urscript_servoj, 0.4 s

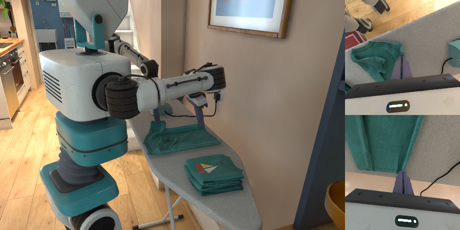R joints 94 10 -105 74 -99 70 -95, 590 -24 921, 31 0 -95, 27 96 9, 3. L joints 105 27 -107 119 89 -74 58, 391 73 952, 15 -2 -99, 54 84 7, 4. Torso joints 390. Base. Camera -267 -824 1434, 59 71 -38, 77 -64 2
servoj([1.6421, 0.1710, -1.8396, 1.2956, -1.7358, 1.2138, -1.6639]) # right
rq_move(250) # right
servoj([1.8397, 0.4754, -1.8725, 2.0758, 1.5452, -1.2881, 1.0110]) # left
rq_move(248) # left
set_torso([0.390])
set_base([0.000, 0.000, 0.0000])

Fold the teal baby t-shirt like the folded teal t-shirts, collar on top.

servoj([1.6535, 0.2632, -1.8323, 1.4025, -1.7543, 1.1753, -1.6510]) # right
rq_move(245) # right
servoj([1.8757, 0.3298, -1.8526, 2.0241, 1.5968, -1.3329, 1.2291]) # left
rq_move(243) # left
set_base([0.000, 0.000, -0.0001])
